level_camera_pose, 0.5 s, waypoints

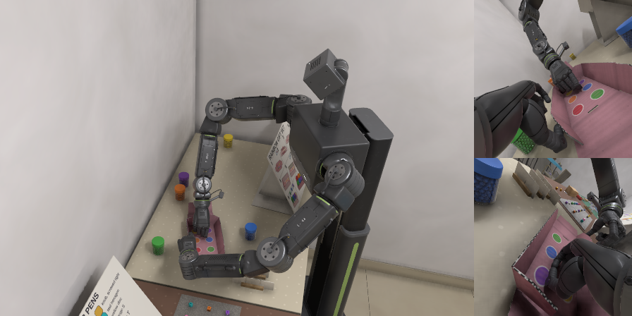R -45 1339 1308, 0 100 -1, 7 -1 -100, 0, tips 15 34 87, 16 46 88, 5 36 59, -8 35 52, -18 33 48. L -93 1294 1191, -8 87 49, 13 50 -86, 28, tips 12 -11 91, 13 -67 91, 6 -37 62, -8 -34 55, -18 -33 50. Base. Camera 1335, 4 59 81, 100 -6 0
R489835577500600499507499400000t500500500i500500500m500500500r500500500l500500500 L477824548492587549513550414028t500500500i500500500m500500500r500500500l500500500 B500500500

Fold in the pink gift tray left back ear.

R489837578500600500507500400000t500498502i500500503m500501497r500500497l500501498 L480827560492587549513550414028
